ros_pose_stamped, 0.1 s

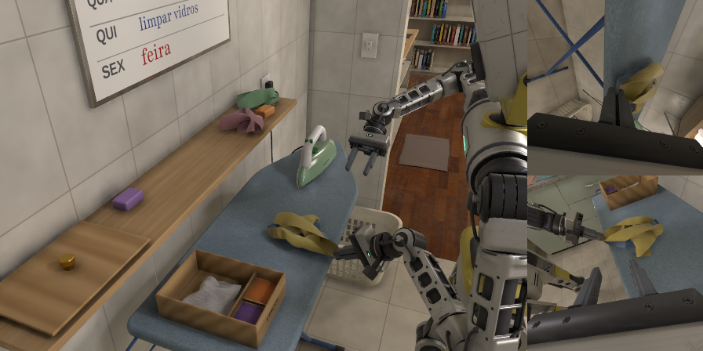R 356 -202 1026, 20 82 -53, 97 -23 0, 45. L 354 39 896, 78 -25 -57, 54 -17 82, 2. Base. Camera 236 941 1653, 30 -81 -50, -94 -33 -2
right_pose: {position: {x: 0.3559, y: -0.2020, z: 1.0263}, orientation: {x: -0.686, y: -0.544, z: -0.380, w: 0.298}}
right_gripper: {position: 0.0452}
left_pose: {position: {x: 0.3542, y: 0.0393, z: 0.8961}, orientation: {x: 0.715, y: 0.523, z: 0.272, w: 0.376}}
left_gripper: {position: 0.0022}
base: {forward: 0.0000, left: 0.0000, turn_left: 0.000}

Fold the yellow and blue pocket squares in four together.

right_pose: {position: {x: 0.3559, y: -0.2020, z: 1.0263}, orientation: {x: -0.687, y: -0.543, z: -0.379, w: 0.298}}
left_pose: {position: {x: 0.3557, y: 0.0389, z: 0.8992}, orientation: {x: 0.718, y: 0.522, z: 0.270, w: 0.372}}
left_gripper: {position: 0.0003}
